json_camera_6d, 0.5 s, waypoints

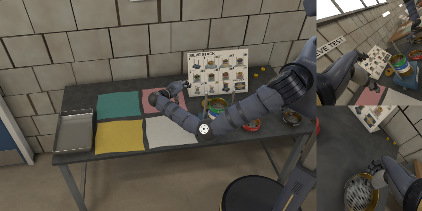R 819 48 1791, 3 73 69, -38 -63 68, 20, tips 15 29 124, 21 64 125, 4 64 125, -13 65 121, -27 67 109. L 132 -56 1493, 41 29 87, -52 85 -4, 96, tips 15 12 123, 21 -106 124, 4 -106 125, -13 -107 122, -28 -104 102. Base. Camera 1324, -3 -72 -69
{"right": {"position": [0.819, 0.048, 1.791], "rotation": [-0.926, 0.277, -0.255, -0.376, -0.629, 0.681], "gripper": 0.020, "thumb": [0.015, 0.029, 0.124], "index": [0.021, 0.064, 0.125], "middle": [0.004, 0.064, 0.125], "ring": [-0.013, 0.065, 0.121], "little": [-0.027, 0.067, 0.109]}, "left": {"position": [0.132, -0.056, 1.493], "rotation": [0.749, 0.441, -0.495, -0.525, 0.851, -0.036], "gripper": 0.096, "thumb": [0.015, 0.012, 0.123], "index": [0.021, -0.106, 0.124], "middle": [0.004, -0.106, 0.125], "ring": [-0.013, -0.107, 0.122], "little": [-0.028, -0.104, 0.102]}, "base": [0.000, 0.000, 0.000]}

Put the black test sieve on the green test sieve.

{"right": {"position": [0.819, 0.047, 1.792], "rotation": [-0.926, 0.277, -0.255, -0.376, -0.629, 0.681], "gripper": 0.006, "thumb": [0.015, 0.036, 0.124], "index": [0.021, 0.057, 0.125], "middle": [0.004, 0.055, 0.125], "ring": [-0.013, 0.056, 0.121], "little": [-0.028, 0.057, 0.109]}, "left": {"position": [0.132, -0.056, 1.493], "rotation": [0.749, 0.441, -0.495, -0.525, 0.851, -0.036], "gripper": 0.096, "thumb": [0.015, 0.012, 0.123], "index": [0.021, -0.106, 0.124], "middle": [0.004, -0.106, 0.125], "ring": [-0.013, -0.107, 0.122], "little": [-0.028, -0.104, 0.102]}, "base": [0.000, 0.000, 0.000]}
